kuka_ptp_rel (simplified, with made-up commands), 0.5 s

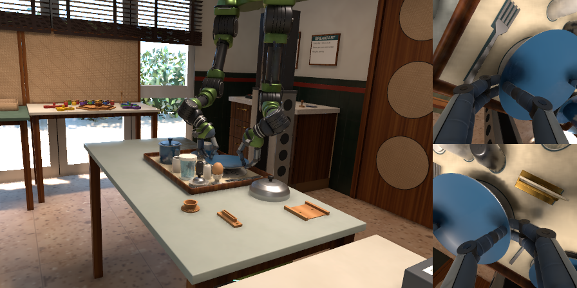R joints -41 22 60 56 -77 90, 404 225 55, -13 22 -97, 49 -83 -26, 0, tips 0 -4 143, 12 13 146, -12 12 147. L joints 57 -10 100 52 -111 74, 317 373 56, 13 -22 -97, 49 -83 26, 0, tips 0 4 143, 12 -13 146, -12 -13 146. Torso joints 745. Base. Camera 1122 1476 448, -50 -84 -23, -86 50 5

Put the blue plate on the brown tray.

R: PTP_REL {A1 0.34, A2 0.60, A3 -3.25, A4 0.52, A5 1.21, A6 -2.44}
L: PTP_REL {A1 -0.47, A2 0.01, A3 -2.38, A4 -0.58, A5 1.83, A6 -1.67}
